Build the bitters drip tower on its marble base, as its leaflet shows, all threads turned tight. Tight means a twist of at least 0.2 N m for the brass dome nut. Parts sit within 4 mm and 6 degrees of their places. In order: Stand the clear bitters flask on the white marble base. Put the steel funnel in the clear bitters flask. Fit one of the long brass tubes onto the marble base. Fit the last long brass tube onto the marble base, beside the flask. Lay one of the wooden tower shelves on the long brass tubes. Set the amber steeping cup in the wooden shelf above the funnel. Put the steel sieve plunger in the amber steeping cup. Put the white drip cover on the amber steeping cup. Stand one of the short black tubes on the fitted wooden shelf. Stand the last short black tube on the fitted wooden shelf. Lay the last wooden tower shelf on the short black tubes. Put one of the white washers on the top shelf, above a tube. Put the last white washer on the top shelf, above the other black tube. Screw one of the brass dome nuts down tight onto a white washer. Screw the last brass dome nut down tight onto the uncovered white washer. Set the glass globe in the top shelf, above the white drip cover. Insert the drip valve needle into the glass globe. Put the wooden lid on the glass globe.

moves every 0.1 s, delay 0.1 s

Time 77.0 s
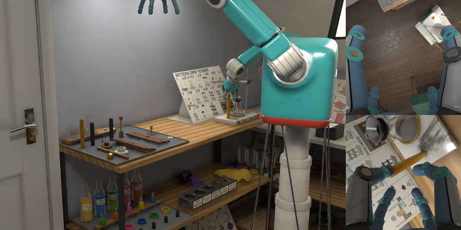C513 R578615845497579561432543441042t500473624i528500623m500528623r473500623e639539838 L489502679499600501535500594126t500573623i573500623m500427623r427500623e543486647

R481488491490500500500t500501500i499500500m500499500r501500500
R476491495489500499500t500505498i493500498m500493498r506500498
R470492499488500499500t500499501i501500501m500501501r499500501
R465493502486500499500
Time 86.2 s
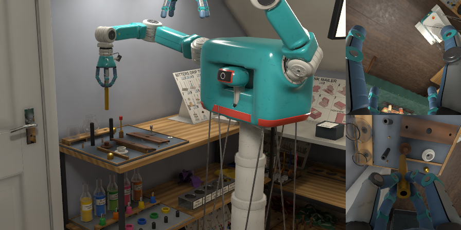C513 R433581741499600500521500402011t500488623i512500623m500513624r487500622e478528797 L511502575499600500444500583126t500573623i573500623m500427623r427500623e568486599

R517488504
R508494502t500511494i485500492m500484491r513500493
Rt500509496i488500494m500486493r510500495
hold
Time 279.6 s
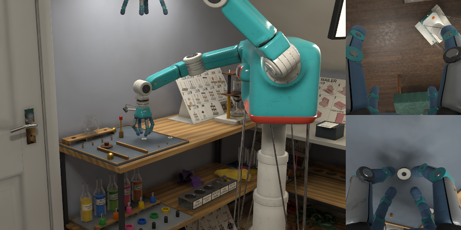C513 R469644767501600500589499545036t500475623i524500623m500525623r475500623e529567797 L478502650499600500506500600126t500573623i573500623m500427623r427500623e539486637

R501500500
R501501500
R502502500501499501500
R502502500
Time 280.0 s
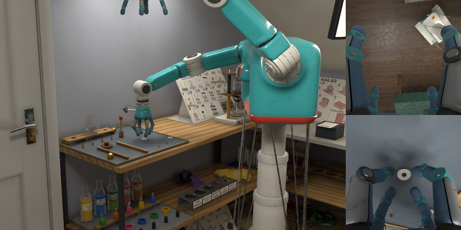C513 R469645767501600501589499545036t500475623i524500623m500525623r475500623e529568797 L478502650499600500506500600126t500573623i573500623m500427623r427500623e539486637

R502503501
R502503500
R501503500
R501503500
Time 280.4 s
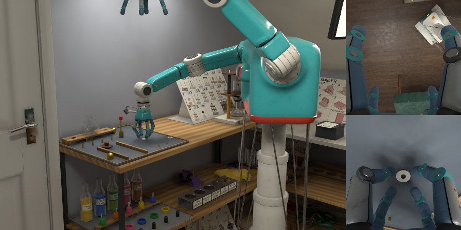C513 R469647767500600501589499546036t500475623i524500623m500525623r475500623e530568797 L478502650499600500506500600126t500573623i573500623m500427623r427500623e539486637

R501503500
R501504500
R501503500
R501502500
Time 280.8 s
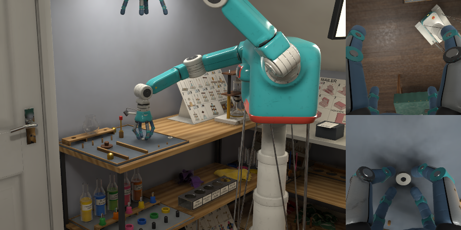C513 R469649767500600501589499546036t500475623i524500623m500525623r475500623e530570796 L478502650499600500506500600126t500573623i573500623m500427623r427500623e539486637

R501501500
R501501500
R501501500
R501498500
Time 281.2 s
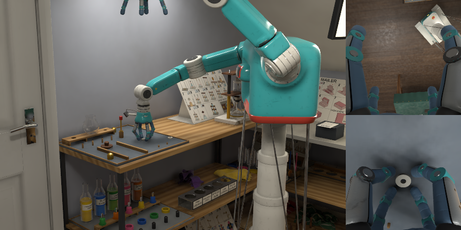C513 R469650767500600501589499546036t500475623i524500623m500525623r475500623e530570796 L478502650499600500506500600126t500573623i573500623m500427623r427500623e539486637

hold
hold
hold
hold
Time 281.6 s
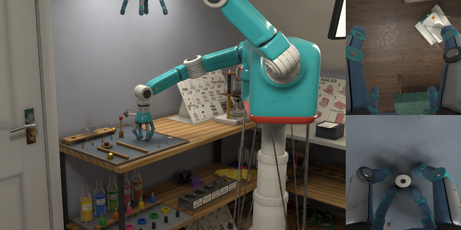C513 R469650767500600501589499546036t500475623i524500623m500525623r475500623e530570796 L478502650499600500506500600126t500573623i573500623m500427623r427500623e539486637

hold
Rt500501500i499500500m500499500r501500500
R501499500t500505500i495500500m500495500r505500500
hold
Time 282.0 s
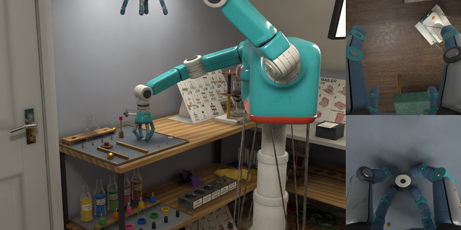C513 R469650767500600501589499546035t500476623i524500623m500525623r475500623e530570796 L478502650499600500506500600126t500573623i573500623m500427623r427500623e539486637

Rt500505500i495500500m500495500r505500500
Rt500505500i495500500m500495500r506500500
Rt500505500i495500500m500495500r506500500
R501499500t500505500i495500500m500495500r506500500
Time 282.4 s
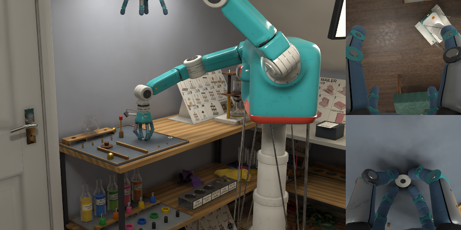C513 R469650767500600501589499546023t500482623i518500623m500519623r481500624e530570796 L478502650499600500506500600126t500573623i573500623m500427623r427500623e539486637

Rt500505500i495500500m500494500r506500500
Rt500501499i499500499m500498499r503500499
Rt500504498i494500497m500493497r507500497
Rt500506496i491500495m500490494r511500494
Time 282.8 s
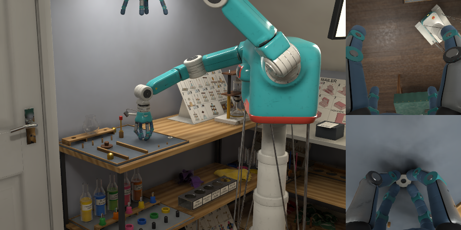C513 R469650767500600501589499546018t500485623i516500623m500517624r483500624e530570796 L478502650499600500506500600126t500573623i573500623m500427623r427500623e539486637

Rt500506497i492500496m500491495r509500495
Rt500504498m500492496r509500496
Rt500502499i493500497m500493497r508500496
R501501500t500503499i492500496m500491496r509500496
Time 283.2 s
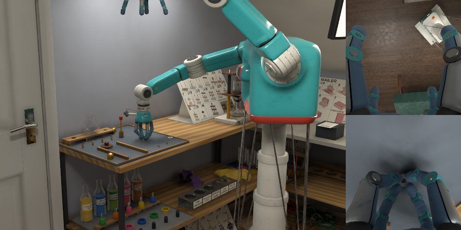C513 R469650767500600501589499546011t500489621i513500622m500514622r486500622e530570796 L478502650499600500506500600126t500573623i573500623m500427623r427500623e539486637

Rt500504498i490500495m500490495r510500495
Rt500505497i489500494m500489494r512500494
hold
hold
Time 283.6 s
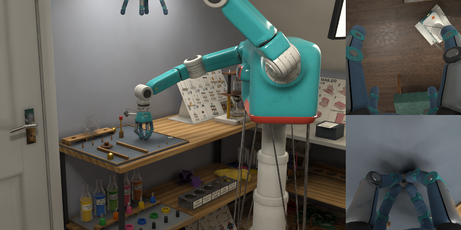C513 R469650767500600501589499546011t500489621i513500622m500514622r486500622e530570796 L478502650499600500506500600126t500573623i573500623m500427623r427500623e539486637

R501496501
R501489501
R502481503499499500500
R504476506
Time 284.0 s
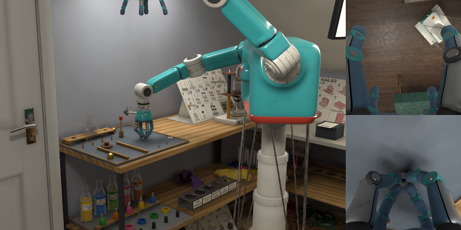C513 R469647767500600501589499546011t500489621i513500622m500514622r486500622e530569797 L477502650499600500506500600126t500573623i573500623m500427623r427500623e539486637

R506476511500499500500
R508479515
R510482519500499500500
R512483523500498500500
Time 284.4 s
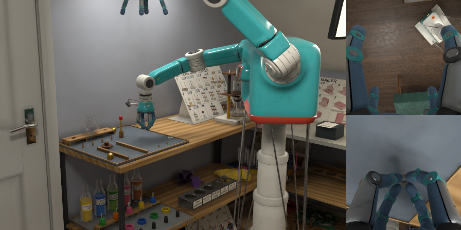C513 R472638773500600501588500547011t500489621i513500622m500514622r486500622e532564805 L478502650499600500506500600126t500573623i573500623m500427623r427500623e539486637

R514483528
R515484530500499500500
R512488524500499500500
R508492515
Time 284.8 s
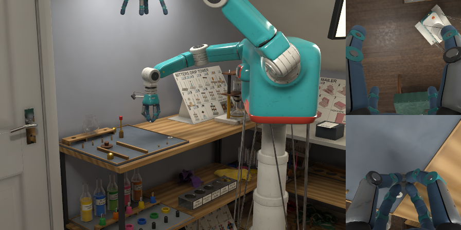C513 R478632784500600501587500549011t500489621i513500622m500514622r486500622e538558817 L478502650499600500506500600126t500573623i573500623m500427623r427500623e539486637

R504495506500499499500
R502497502
hold
R501499500
